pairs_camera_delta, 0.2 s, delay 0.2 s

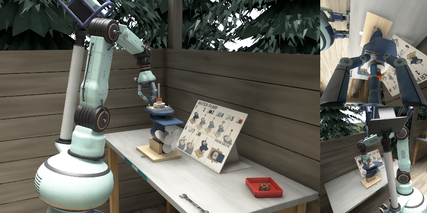R -52 -37 1721, 17 98 7, 96 -18 22, 20, tips 0 -17 147, 16 9 147, -15 9 147. Base. Camera 1313, 0 -98 -20

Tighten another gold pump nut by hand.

position x=+22 y=-4 z=+21 rotation rx=-9.5 ry=-44.5 rz=+2.6 grip=-1 thumb thumb_x=+0 thumb_y=+0 thumb_z=+0 index index_x=+0 index_y=+0 index_z=+0 middle middle_x=-1 middle_y=+0 middle_z=+0 | base forward=+0 left=+0 turn_left=+0.0
